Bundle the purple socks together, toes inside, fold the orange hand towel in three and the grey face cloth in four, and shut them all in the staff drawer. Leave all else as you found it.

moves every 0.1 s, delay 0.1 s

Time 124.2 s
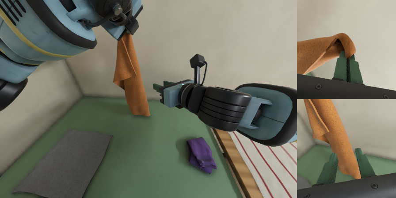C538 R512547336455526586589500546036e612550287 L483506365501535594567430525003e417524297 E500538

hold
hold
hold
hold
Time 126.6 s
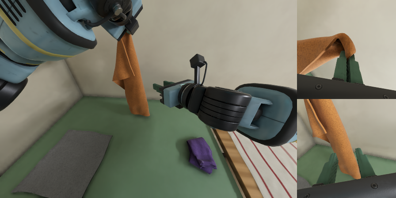C538 R512547336455526586589500546036e612550287 L483506365501535594567430525003e417524297 E500538

hold
hold
hold
hold
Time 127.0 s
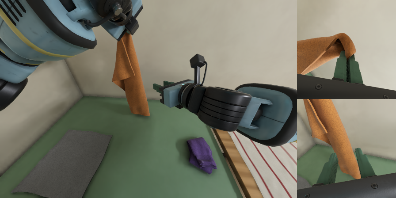C538 R512547336455526586589500546036e612550287 L483506365501535594567430525003e417524297 E500538

hold
hold
hold
hold
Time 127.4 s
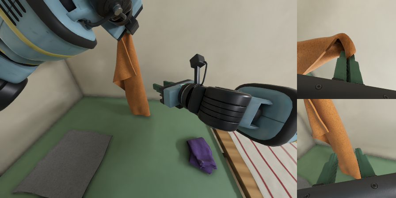C538 R512547336455526586589500546036e612550287 L483506365501535594567430525003e417524297 E500538

hold
hold
hold
hold
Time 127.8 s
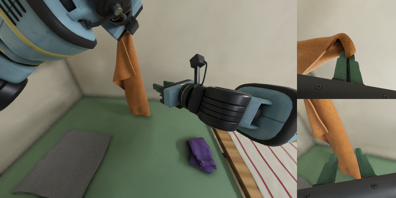C538 R512547336455526586589500546036e612550287 L483506365501535594567430525003e417524297 E500538

R497499502500496500500
R494498506499492501500
R492497509498488501500
R490496511498484501500e510495493
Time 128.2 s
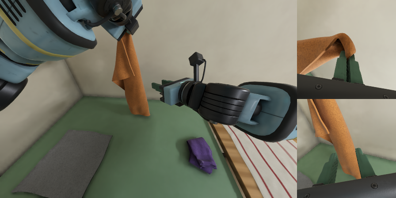C538 R510547338446527580583501555036e613550285 L483506365501535594567430525003e417524297 E500538

R489496511499483502500e508493494
R489496511498482502500
R490496511498482502500
R490495511498482502500
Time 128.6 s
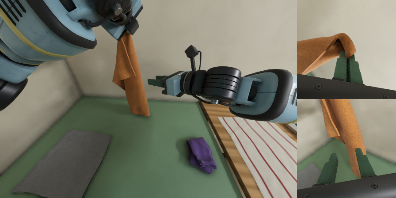C538 R505545343427528562566505575036e616546283 L483506364501535594567430525003e417524297 E500538

R491495510499484502500
R492495509499486501500
R493496509499487501500
R492496510499486501500e487514510
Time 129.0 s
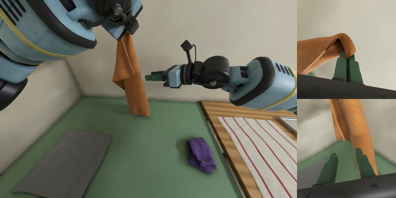C538 R502543347414527544548508588036e614541285 L483506364501534594567430525003e417524297 E500538

R492497510498485501500e481525514
R491496510498483502500e476524515 Le499497498
R491495510499482502500
R491494509499483502500
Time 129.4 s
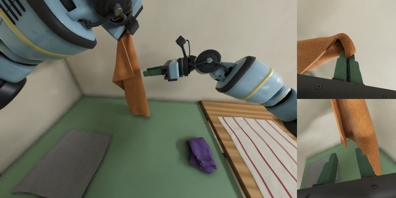C538 R498541352406526521525511596036e604551291 L483505365501534594567430525003e417523296 E500538

R492496508498484502500
R494497507499487501500
R496498505500492501500
R498498502500496501500
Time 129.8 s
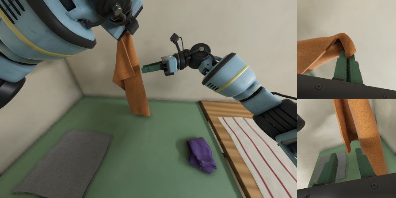C538 R495540355403524502505513599036e592553296 L483506365501535594567430525003e417523296 E500538

R499500500
hold
hold
hold
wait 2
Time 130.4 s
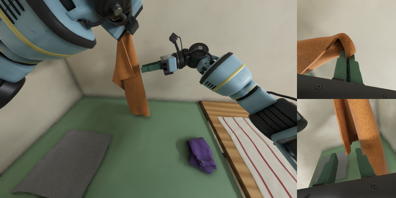C538 R495540355403524501504514599036e592553297 L483506365501535594567430525003e417523297 E500538

hold
hold
R493504500500502499500
R484508500501504499500
R476510500
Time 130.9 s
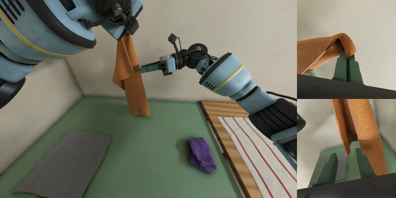C538 R492541355403525504507513599036e591554297 L483506365501535594567430525003e417523297 E500538

R471509501
R471508502500501500500
R474507501
R485504500
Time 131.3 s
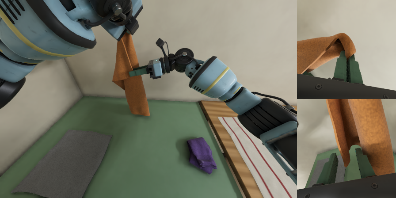C538 R480545356403525505508513599036e583555299 L483506365501535594567430525003e417523297 E500538

hold
hold
R501500500500500500464
hold
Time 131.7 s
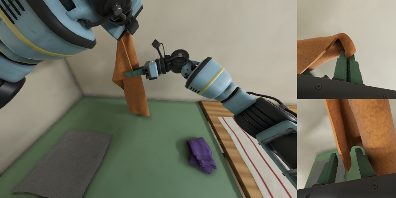C538 R479545356403525505509513599036e582555299 L483506364501535594567430525003e417523297 E500538

hold
hold
hold
hold
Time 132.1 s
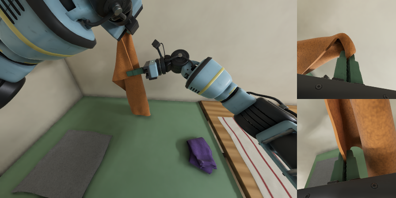C538 R479545356403525505509513599003e582555299 L483506365501535594567430525003e417523297 E500538

hold
hold
hold
hold
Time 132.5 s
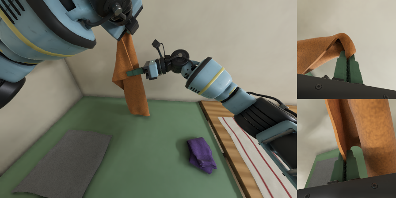C538 R479545356403525505509513599003e582555299 L483506365501535594567430525003e417523297 E500538

hold
hold
hold
hold
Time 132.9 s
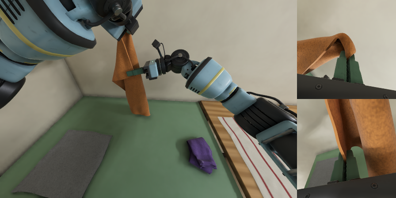C538 R479545356403525505509513599003e582555299 L483506365501535594567430525003e417523297 E500538

hold
hold
hold
hold
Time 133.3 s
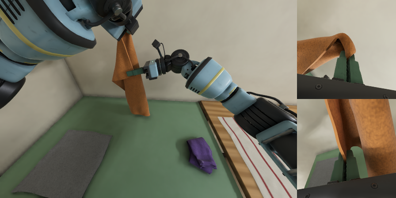C538 R479545356403525505509513599003e582555299 L483506365501535594567430525003e417523297 E500538

hold
hold
hold
hold
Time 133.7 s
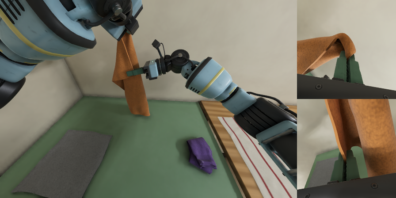C538 R479545356403525505509513599003e582555299 L483506365501535594567430525003e417523297 E500538

hold
hold
R502497502501503499500 L497498501501502503500
R505493504503508499500 L493496501501503506500
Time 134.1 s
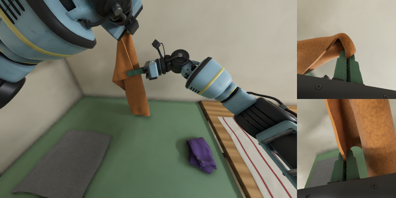C538 R479545356403525507510512599003e583554299 L483505365502534594569432524003e416523296 E500538

R508489505505512498500 L489493501502505509500
R510486506505515496500 L486491502503507512500
R511485507506517495500 L484491503503508513500
R511485507506518496500 L485491502502509513500
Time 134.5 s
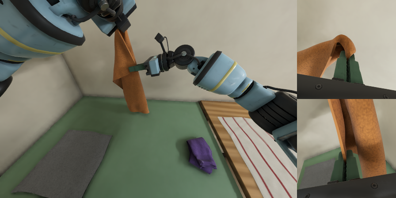C538 R483539359409528529531503595003e591545297 L477502366505532595581443515003e410522294 E500538

R512486507506518496500 L486492502502509514500
R513485507506518496500 L487493502503508514500
R512485507506517496500 L488496502503508514500
R512485507506517496500 L489497501502508514500
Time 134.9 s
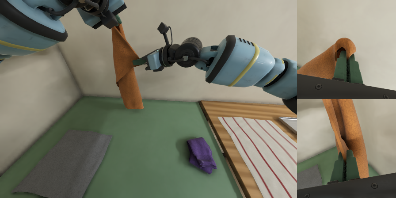C538 R488533362421529554554492584003e597526292 L472499367510530595592461502003e403521291 E500538

R512486508506517496500 L489499501502508513500
R513485509506518496500 L490500502502508513500
R512484509506518496500 L492502502503508514500
R512484508507518496500 L492503501503508514500
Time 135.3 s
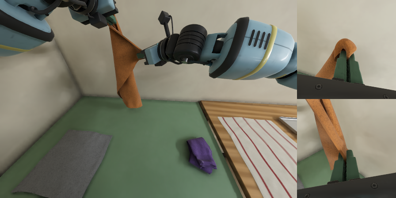C538 R494526365439527575573482566003e596522291 L468499367516530594597480490003e398522288 E500538

R512485507507518496500e490488500 L492504500502508513500
R511485506506518497500 L493503500502507512518
R510485505505514497500 L494502500502505510500
R508488504503510498500 L495502498501503506532
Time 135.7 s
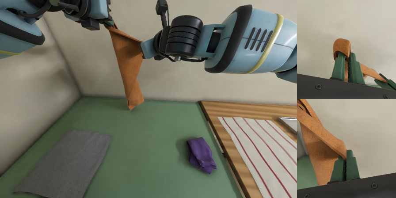C538 R498520368460522589585473545003e591517292 L465501367520530593598498480021e394523286 E500538

R505487503502505499500 L493499492500501503500
R501487501 L488495485501498501500
R499486499 L481493475501496500500e482496485
R497484499500502500500 L475496469502495500500e478497481
